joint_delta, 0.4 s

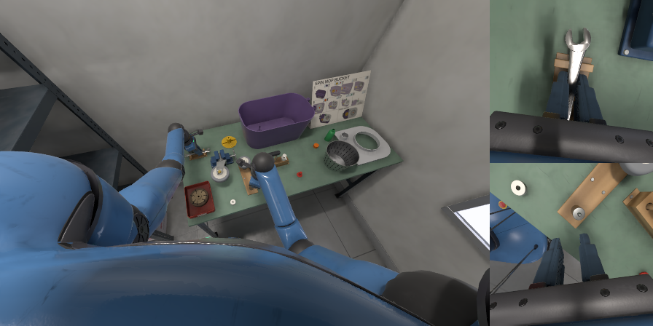R joints -36 9 109 0 -111 133, 420 34 154, 10 8 -99, 99 -13 9, 24. L joints 27 38 40 18 -79 88, 608 410 30, 14 -26 -95, -88 -47 0, 14. Torso joints 672. Base. Camera 97 15 853, 51 11 -85, 21 -98 0

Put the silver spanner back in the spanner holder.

L499500499500503501518 B500500500
